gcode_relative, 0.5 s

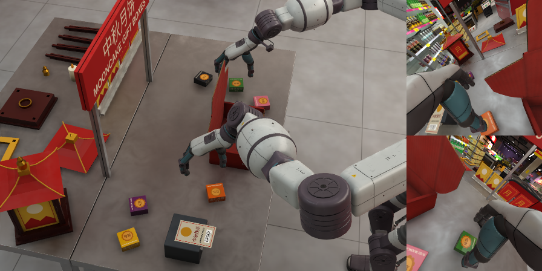R 742 -345 878, -1 0 -100, 97 23 -1, 100, tips 22 -2 153, 30 118 155, 6 119 154. L 755 198 936, 0 0 -100, -94 -35 0, 100, tips 22 2 153, 30 -118 155, 6 -119 154. Base. Camera 538 1250 2246, 14 -66 -74, -98 -21 0

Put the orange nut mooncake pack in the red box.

T1 G91 G1 X0.2 Y-1.1 Z-9.8 A0.0 B0.0 C0.0 S80.3
T1 M100 (thumb) -0.9 4.7 0.4
T1 M100 (index) -0.1 -5.5 0.3
T1 M100 (middle) 0.1 -6.0 0.0
T2 G91 G1 X-35.0 Y11.5 Z-56.6 A-0.1 B-0.2 C2.1 S80.9
T2 M100 (thumb) -0.4 -3.7 0.4
T2 M100 (index) -0.1 5.5 0.3
T2 M100 (middle) 0.1 6.0 0.0
